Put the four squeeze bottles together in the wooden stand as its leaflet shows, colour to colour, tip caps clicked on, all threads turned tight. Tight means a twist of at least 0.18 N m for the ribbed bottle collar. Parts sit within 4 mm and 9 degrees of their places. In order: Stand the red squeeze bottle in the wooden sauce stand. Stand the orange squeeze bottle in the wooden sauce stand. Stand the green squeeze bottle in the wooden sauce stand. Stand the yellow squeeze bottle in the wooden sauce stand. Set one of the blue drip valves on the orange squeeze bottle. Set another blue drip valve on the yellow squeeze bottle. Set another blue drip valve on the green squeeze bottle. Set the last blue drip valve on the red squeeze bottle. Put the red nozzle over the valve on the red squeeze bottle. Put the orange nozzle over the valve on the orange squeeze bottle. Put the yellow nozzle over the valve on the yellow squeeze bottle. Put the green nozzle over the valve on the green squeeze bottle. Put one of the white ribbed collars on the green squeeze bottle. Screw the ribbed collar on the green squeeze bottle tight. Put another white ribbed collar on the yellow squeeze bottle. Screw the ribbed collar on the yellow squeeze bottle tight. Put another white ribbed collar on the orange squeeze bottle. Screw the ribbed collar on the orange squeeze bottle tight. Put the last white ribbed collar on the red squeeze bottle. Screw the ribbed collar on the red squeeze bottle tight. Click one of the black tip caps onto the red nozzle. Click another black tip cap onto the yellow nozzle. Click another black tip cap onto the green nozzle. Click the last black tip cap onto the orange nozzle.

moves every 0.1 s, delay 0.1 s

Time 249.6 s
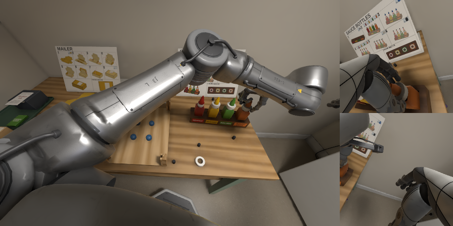C549 R641576306500600500534500594103t509490633i525612635m506613635r489613631e645527196 L596605348500600500535500406043t514479634i526420636m507420635r489457571e516536320

L499499499500502500500i500505500
L498499500500501500500t500499500i500505500m500505500
L498499499500501500500t500501500i500505500m500499500
L498499499500503500500i500506500m500499500
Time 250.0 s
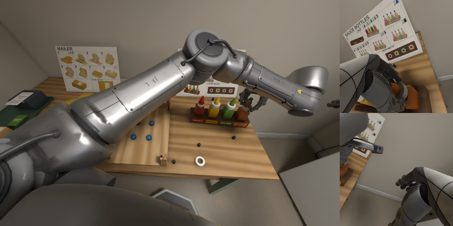C549 R641576306500600500534500594103t509490633i525612635m506613635r489613631e645527196 L596605349500600500533500406037t514478634i526426636m507424635r489457571e515536321

L498499499500514500500t500499500i500501500m500501500
L498499500500527500500t501488498i499505499m500506499r500500499e480489517
L497499500500539499500t502478495i498509497m500510497r500500497
L497499499499545499500t503470491i498514495m499513495
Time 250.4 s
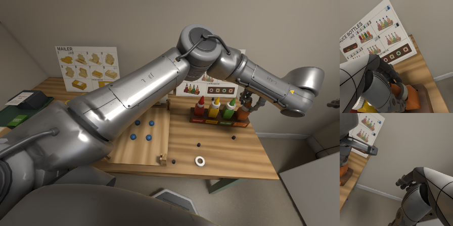C549 R641576306500600500534500594103t509490633i525612635m506613635r489613631e645527196 L596605349499600500507500400035t514477634i526427636m507425635r489456570e507532328

L497499499499549500500t503467489i498516494m499515494r500500497
L498499500499550500500t503467489i498517495m499516494r500500497e461500526
L498499500499550499500t503467489r500500497
L498499499499550499500t503468489r500500497e468505519
